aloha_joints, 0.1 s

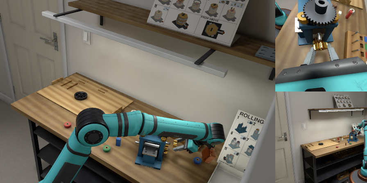R joints 37 21 84 31 108 20, 672 -328 105, -11 69 -71, 85 43 29, 40. Base. Camera -253 -735 1014, 68 51 -53, 64 -77 9
[0.650, 0.360, 1.461, 0.539, 1.885, 0.357, 0.36, 0.000, 0.000, 0.000]

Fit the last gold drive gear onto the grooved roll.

[0.648, 0.355, 1.468, 0.540, 1.882, 0.357, 0.27, 0.000, 0.000, 0.000]
